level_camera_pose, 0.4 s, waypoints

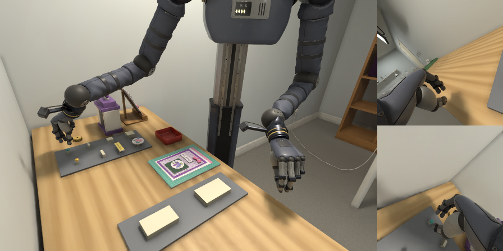R -455 407 667, -3 100 2, -88 -4 48, 21, tips 15 29 125, 23 65 126, 6 65 125, -10 40 66, -21 39 60. L 271 403 439, 1 88 -48, 4 48 88, 13, tips 15 -33 125, 24 -60 126, 6 -60 125, -10 -41 66, -21 -39 60. Base. Camera 477, 1 45 89, 100 -2 0
R386602417497600502412496548021t500500500i500500500m500500500r500500500l500500500 L568601360501588452504548588013t500500500i500500500m500500500r500500500l500500500 B500500500

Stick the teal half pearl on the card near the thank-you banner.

R386605417496600502413495549021 Lt500501500
